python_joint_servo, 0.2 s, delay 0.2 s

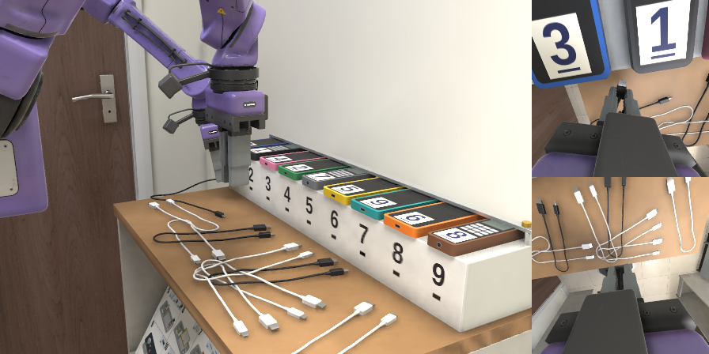R joints 150 28 38 126 -32 -65 78, 383 -128 176, 0 0 -100, 1 -100 0, 14. L joints 130 38 24 104 -54 -47 33, 529 266 60, 16 -6 -98, -34 -94 0, 15. Torso joints 775. Base. Camera 73 -811 387, 45 85 -27, 88 -47 0
right.servo_j([2.619, 0.492, 0.666, 2.203, -0.557, -1.138, 1.358])
right.gripper.move(0.014)
left.servo_j([2.271, 0.664, 0.414, 1.814, -0.942, -0.819, 0.569])
left.gripper.move(0.015)
torso.move(0.775)
base.move(0.000, 0.000, 0.000)

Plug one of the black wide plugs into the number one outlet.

right.servo_j([2.620, 0.493, 0.666, 2.202, -0.555, -1.141, 1.357])
left.servo_j([2.262, 0.614, 0.325, 1.751, -0.919, -0.757, 0.822])
left.gripper.move(0.000)
